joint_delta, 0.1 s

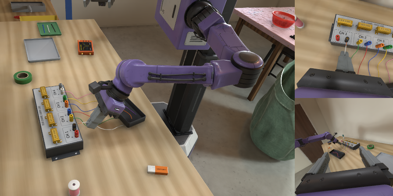R joints 134 62 35 132 70 -26 44, 445 -46 225, 32 94 -7, 93 -33 -15, 94. L joints -45 87 -143 107 53 63 13, 528 495 51, 53 8 -84, 16 -99 0, 0. Torso joints 649. Camera 605 1040 630, -32 -71 -63, -95 28 16

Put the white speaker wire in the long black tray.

R500500500499500500500500 L523543522467543539467502
